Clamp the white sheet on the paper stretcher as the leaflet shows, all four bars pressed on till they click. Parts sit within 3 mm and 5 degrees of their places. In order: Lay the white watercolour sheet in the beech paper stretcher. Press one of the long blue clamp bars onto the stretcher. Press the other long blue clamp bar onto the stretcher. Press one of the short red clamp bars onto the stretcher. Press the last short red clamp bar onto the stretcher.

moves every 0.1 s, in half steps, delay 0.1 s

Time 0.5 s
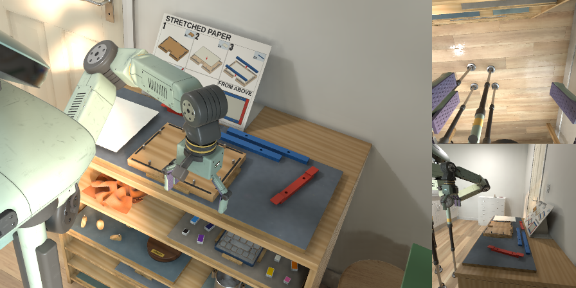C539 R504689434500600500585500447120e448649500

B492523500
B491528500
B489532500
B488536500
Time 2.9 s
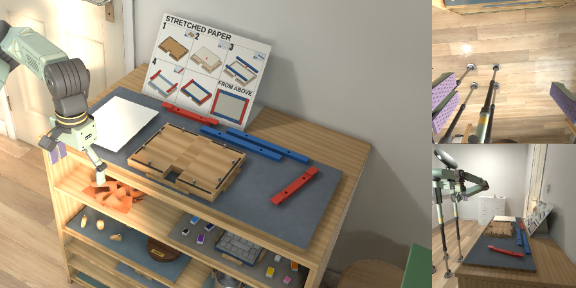C539 R437689449500600500585500447120e381649516

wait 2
R502500506496492504500
R506502516488480510500
R509504528480466517500e480514511
R513506542471452523500e468518515
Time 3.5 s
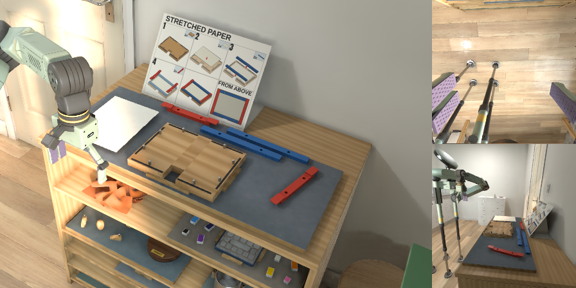C539 R438689450497600496588501452120e380650516

R517506554463438529500e459526519
R522506571457424535500e451534523
R528508593451412539500e443538523
R529510619445404543500e433542522
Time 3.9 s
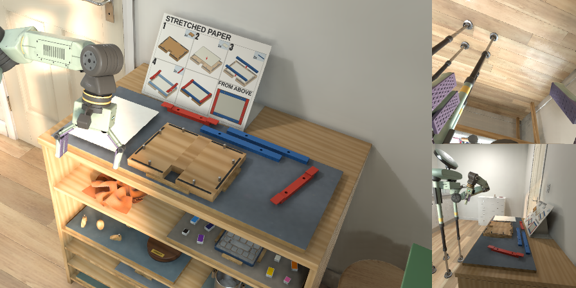C539 R441690461485593467599513492120e372655520

R526514643441398542500e425546520
R518520669437392542500e420548516
R503528692435392542500e416550510
R483538712435392540500e414550504
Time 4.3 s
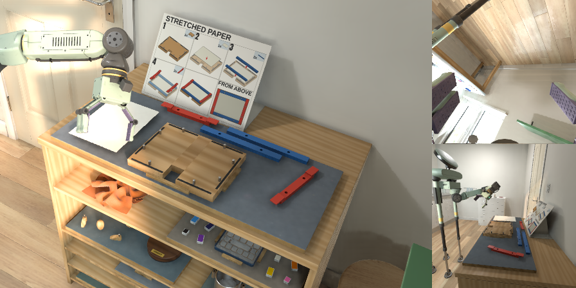C539 R446693490500566425574550545120e357664524

R456546719437396536500e416550500
R432554716441402530500e418548494
R411558704447410525500e424544490
R395560685451418521500e428538484
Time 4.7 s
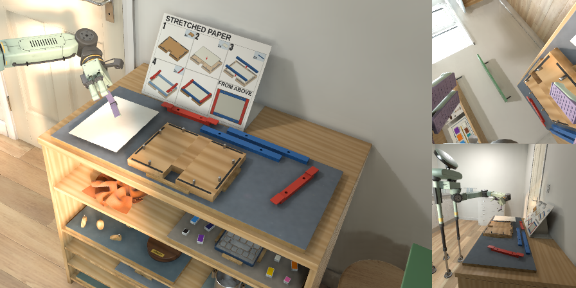C539 R440700529543537417523584549120e341675524

R390554657458428515500e436534484
R395546623468442511500e448526487
R412536594476454507500e458518487
R436526562484468506500e470512489
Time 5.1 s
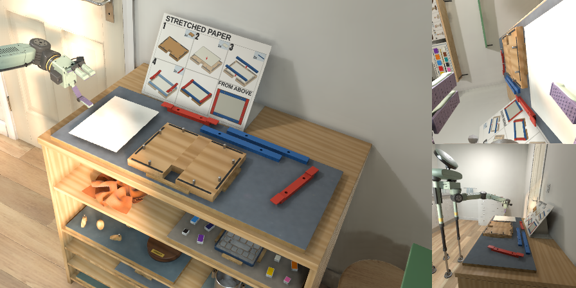C539 R415713568582519446489598518120e328682521

R465514531492484502500e484508494
R490504510
R500500500500500500500
hold
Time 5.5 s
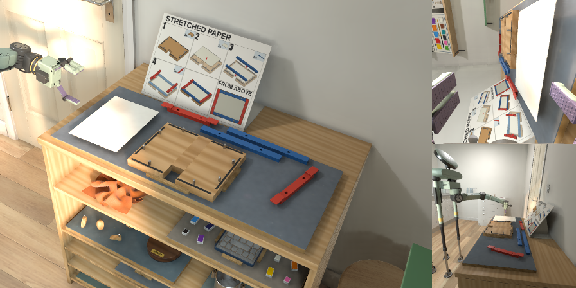C539 R406717577589517457485599507120e324684520

R502500498
hold
hold
R502500500
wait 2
R502504498500500500460
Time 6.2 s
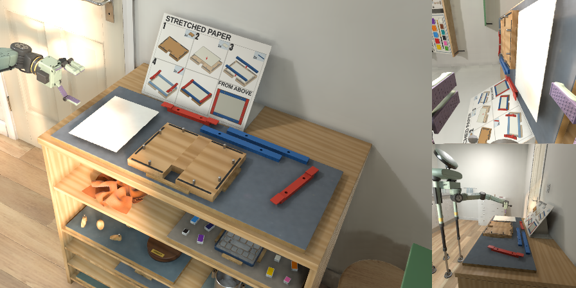C539 R406717577589517457485599507120e324684520

R504510498500500500460
R506516496500500500460
R508518496500500500460
R508520496500500500460
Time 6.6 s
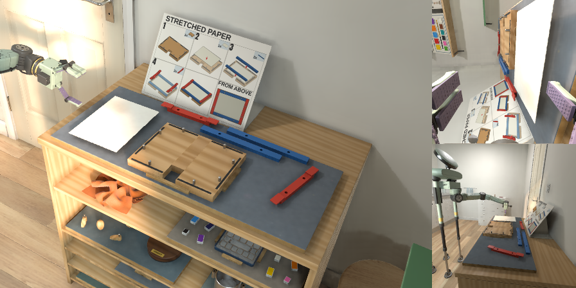C539 R407718577589517457485599507114e324685520

R508522496500500500460
R508520496500500500467
R508520496
R508520496
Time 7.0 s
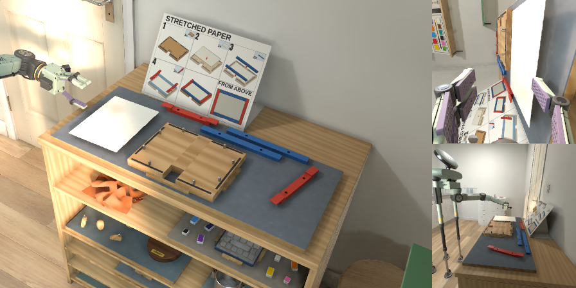C539 R409723576589517457485599507074e325688520

R508522496
R508520498
R508520496
R510518496
